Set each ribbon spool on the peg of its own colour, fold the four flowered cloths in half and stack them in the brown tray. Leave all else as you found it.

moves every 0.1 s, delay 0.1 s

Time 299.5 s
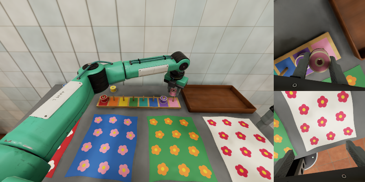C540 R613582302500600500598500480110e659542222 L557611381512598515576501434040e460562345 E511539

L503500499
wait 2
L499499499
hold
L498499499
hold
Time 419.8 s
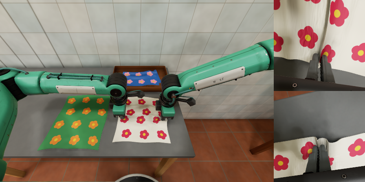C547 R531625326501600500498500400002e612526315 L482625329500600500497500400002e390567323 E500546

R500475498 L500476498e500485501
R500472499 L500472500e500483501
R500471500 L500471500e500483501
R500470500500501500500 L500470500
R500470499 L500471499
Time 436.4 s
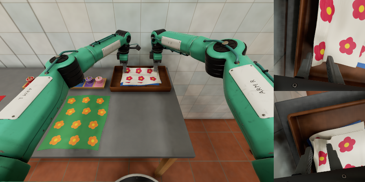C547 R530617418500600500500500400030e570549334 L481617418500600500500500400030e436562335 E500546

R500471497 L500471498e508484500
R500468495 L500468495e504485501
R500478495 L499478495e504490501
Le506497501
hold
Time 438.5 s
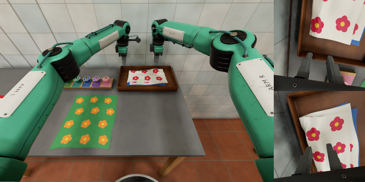C547 R530607417499600500500500400030e568543332 L480606417500600500500500400030e431557335 E500546

B491564500
B491566500
B492562500
B492558501
B493552501
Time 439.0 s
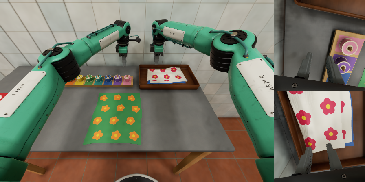C547 R530607417500600500500500400030e569543333 L481606417500600500500500400030e432557335 E500546

B495541500
B496531500
B497519500
hold
hold
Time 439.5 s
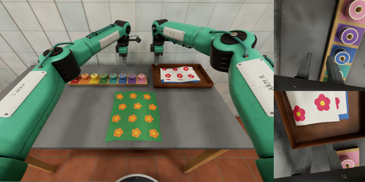C547 R531607417500600500500500400030e573543333 L482606417501600500500500400030e436557335 E500546

hold
hold
hold
hold
hold
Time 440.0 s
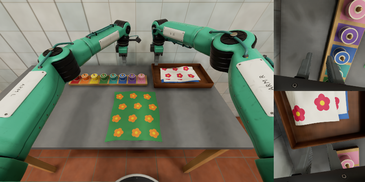C547 R530607417500600500500500400030e572543333 L481606417500600500500500400030e435557335 E500546

hold
R499499488500500500540 L499499488500500500540
R498499476500500500540 L498499476500500500540
R497499463500500500537 L496498463500500500540
R495499453 L496498454500500500525
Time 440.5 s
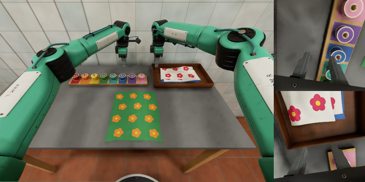C547 R529607408500600500500500400075e581539330 L480606408500600500500500400071e423557334 E500546

R495499449 L495498450e455503490
R495499449 L495499449500500499500e459501489
R494499449 L495499449e464503489
R494501449 L494500449e470504490
R494500451 L494500450e472503489
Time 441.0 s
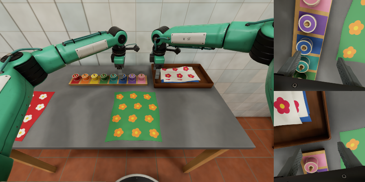C547 R526607382500600500500500400075e597530324 L477606383500600501500501400076e401559328 E500546

R494502449 L494503449e472505488
R492506450 L494506449e474505488
R492508451 L493509450
R493512452e506495495 L494513452
R495515452e504495496 L495516453
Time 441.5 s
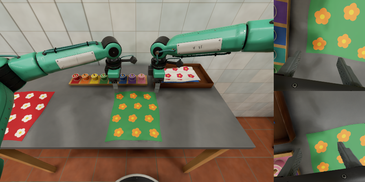C547 R523611356500600500500500400075e603525320 L474610357500600501500501400076e387561322 E500546

R496519453 L497520453
R498521457 L499522456
R500520467 L500520466
R500516477 L501516477
R500509487 L500509488500501500500
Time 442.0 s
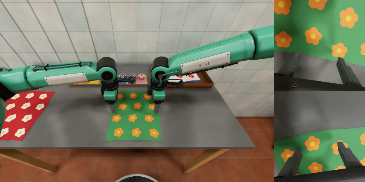C547 R522621337500600500500500400075e604526320 L473621338500600500500500400076e382567319 E500546

R500503495 L500503495
hold
hold
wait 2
R500500500 L500500500
hold
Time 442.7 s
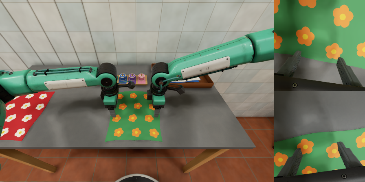C547 R522622336500600500500500400075e604527320 L473622337500600500499500400076e382567318 E500546

R500500500 L500500500
hold
hold
R500505498 L502505499
R500511497 L504510499
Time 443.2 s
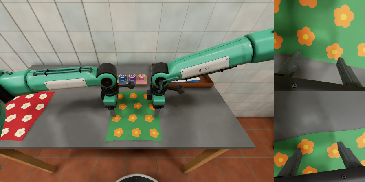C547 R522623336500600500500500400075e604527320 L473623337500600500499500400076e382568319 E500546

R500514498 L503513499e504503502
R500513499 L502512499e502504501
R500510499 L500510499
R501507499 L500507499
R501505499 L500505499
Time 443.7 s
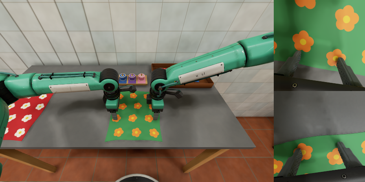C547 R522629336500600499500499400075e603531322 L474629337500600500499500400076e383570319 E500546

R500504499 L501504499
R500503499e499500501
Re498500501
hold
hold
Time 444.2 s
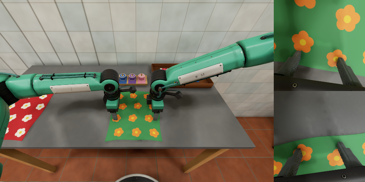C547 R522630336500600500500500400075e603530322 L474629338500600500499500400076e383571319 E500546

R500503499500500500490 L500503499500500500490
hold
hold
hold
R500503499500501501491 L501503499500500499490
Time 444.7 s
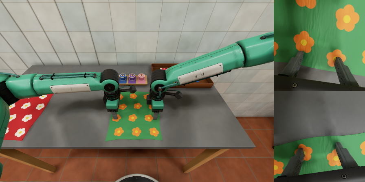C547 R522630336500600500500500400058e602530322 L474629338500600500499500400058e383571319 E500546

hold
R501503499500500500500
hold
R500503500500500500490 L500503499500500500490
hold
hold
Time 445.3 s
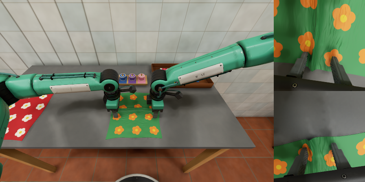C546 R522630336500600500500500400048e603530322 L474629338500600500499500400048e383571319 E500546

hold
R501503499500500500490 L500503499500500500491
R501503499500500500490
hold
hold
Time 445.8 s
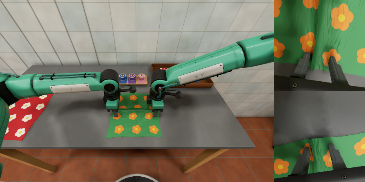C547 R522629336500600500500500400039e603530322 L474629338500600500499500400040e383571319 E500546

R500503499500500500492 L500503499500500500490
hold
hold
hold
R501503500500500500490 L500503500500500500492
hold
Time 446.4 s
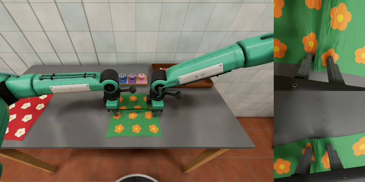C547 R522629336500600500500500400023e603530322 L474629338500600500499500400024e383571319 E500546

hold
hold
R501503500501500500492 L500503499500500500490
hold
R500503499500500500500 L500503499
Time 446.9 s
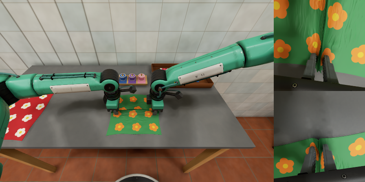C546 R522629336500600500500500400015e603530322 L474629338500600500499500400014e383571319 E500546

hold
R501503500500500500492 L500503499500500500493
R501503500500500500492 L500503499500500500493
R501503500500500500495 L500503499500500500495
hold
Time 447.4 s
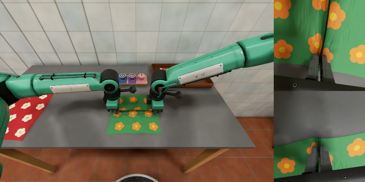C546 R522629336500600500500500400005e603531322 L474629338500600500499500400005e383571319 E500546

hold
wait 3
R501499500 L500499499
R501495500 L500495499
R500487499 L500487499
R500480498 L500480499
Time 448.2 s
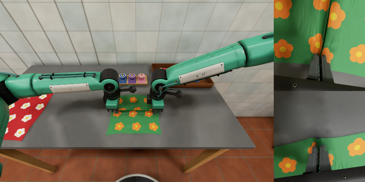C547 R522627336500600500500500400003e603529321 L474627337500600500499500400003e383569319 E500546

R500475498 L500475499
R500472499 L500472499
R500471500e503486493 L500471499
R500470499e503484492 L500471499
R500470499 L500470500
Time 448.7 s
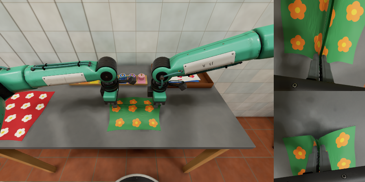C547 R522611336500600500500500400003e606522317 L474611337500600500499500400003e383563319 E500546

R500471499 L500470500
R500472500e501496496 L501472499e501484501
R500472500e503489493 L500472499
R500473499e501487492 L500474500
R500474499e501487492 L500474499
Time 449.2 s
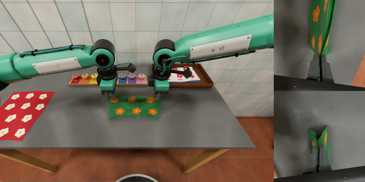C547 R522597336500600500500500400003e608515313 L474597337500600500499500400003e383554320 E500546

R500476499e502492494 L500475499
R500476500e502493495 L501476499
R500477499500501500500e502493495 L500477500
R500478499e501493495 L500478500
R500479499e501493495 L500480499
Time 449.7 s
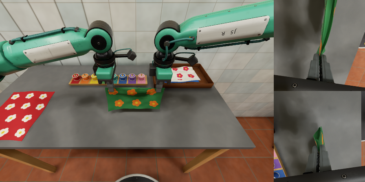C547 R522586336500600500499500400003e609510309 L474585337500600500499500400003e384548320 E500546

R500481499 L500481499
R500483499 L500483499
R500486499 L500485499
R500492499 L500491499
hold
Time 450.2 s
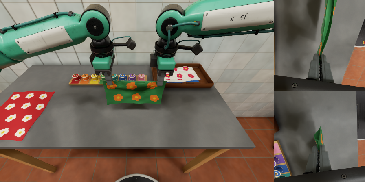C547 R522578336500600500499500400003e609508307 L474578337500600500499500400003e385544320 E500546

R500499499
hold
hold
hold
hold
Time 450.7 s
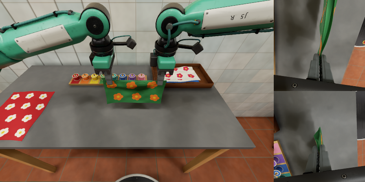C547 R522578336500600500499500400003e609508307 L474578337500600500499500400003e385544319 E500546

hold
hold
hold
hold
hold
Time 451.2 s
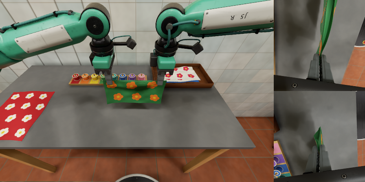C547 R522578336500600500499500400003e609508307 L474578337500600500499500400003e385544319 E500546

hold
hold
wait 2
B501494500
B502483500
B504470500
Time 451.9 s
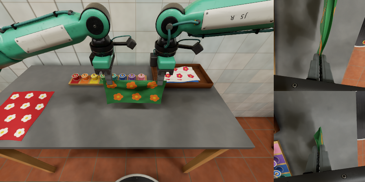C547 R522578336501600500499500400003e611508307 L474578337500600500499500400003e387544320 E500546

B506459500
B507449500
B508442500
B509437500
B509436500
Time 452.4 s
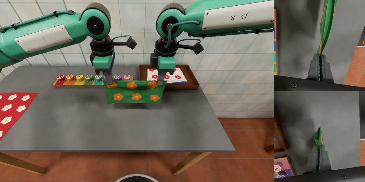C547 R522578336500600500499500400003e606508306 L474578337500600500499500400003e382544319 E500546

B508436500
B508439500
B508443500
B507451500
B505461500
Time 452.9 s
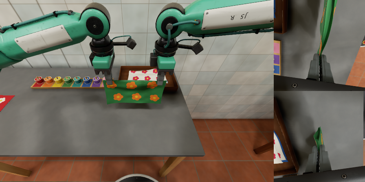C547 R522578336500600500499500400003e608508307 L474578337499600500499500400003e384544319 E500546

B504473500
B502485500
hold
hold
hold
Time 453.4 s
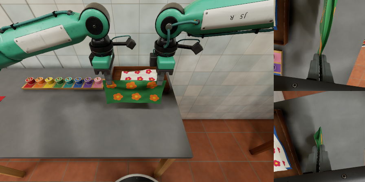C547 R522578336500600500499500400003e609508307 L474578337500600500499500400003e385544319 E500546

hold
hold
hold
hold
hold
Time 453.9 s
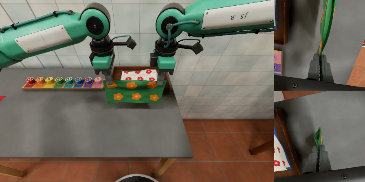C547 R522578336500600500499500400003e609508307 L474578337500600500499500400003e385544319 E500546

hold
hold
hold
hold
hold
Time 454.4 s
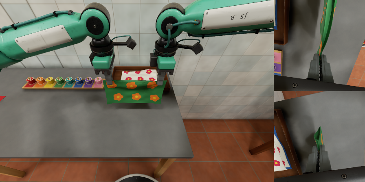C547 R522578336500600500499500400003e609508307 L474578337500600500499500400003e385544319 E500546

hold
R502498504 L502498504e503496501
R505497510 L505497510e506492502
R509497517 L508496516e509488503
R510497522 L510497521e512491505
R510497525 L510497524e514495507
